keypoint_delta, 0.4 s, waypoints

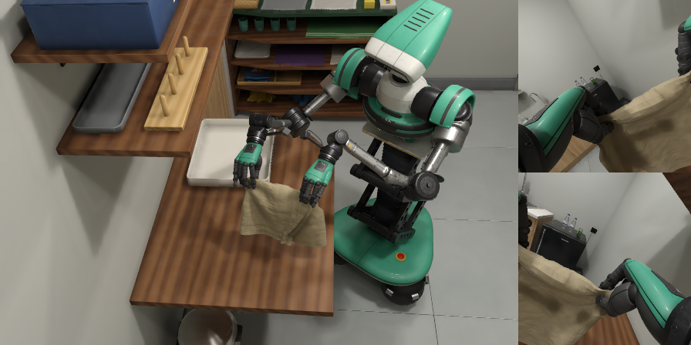R -114 1248 1170, -5 87 -49, -38 -47 -80, 5, tips 15 30 124, 21 48 125, 4 52 124, -12 48 120, -28 88 109. L 52 1247 1098, -34 88 -35, 37 46 81, 4, tips 17 -32 123, 22 -49 125, 4 -54 122, -13 -48 122, -27 -85 110. Base. Camera 1552, -5 71 70, 100 7 0

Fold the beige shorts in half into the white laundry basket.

R520493495486499498485503507t504529488i498483492m501496497r500499500l501500500 L506495468489497506489501515t502474489i497518491m500502499r501500499 B500500500
